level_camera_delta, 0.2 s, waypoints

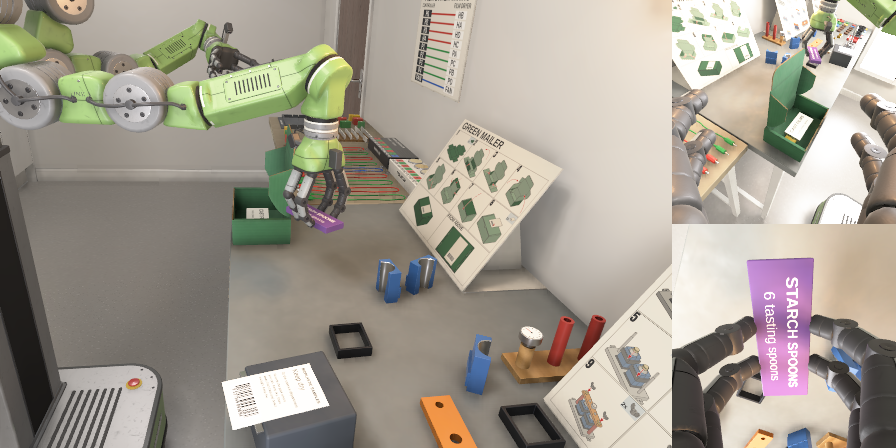R -13 350 810, 0 100 0, 75 0 66, 38, tips 18 -27 146, 18 26 146, -18 27 146, -18 -27 146. L -249 176 1325, 57 31 -76, -76 -14 -63, 120, tips 18 68 147, 18 -68 147, -18 -68 147, -18 68 147. Base. Camera 1353, 3 41 91, 100 -7 0

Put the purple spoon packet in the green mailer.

R503502497500500500485t500515495i500478492m500478492r500522493 L503500496500500500501t500500500i500500500m500500500r500500500 B499501500
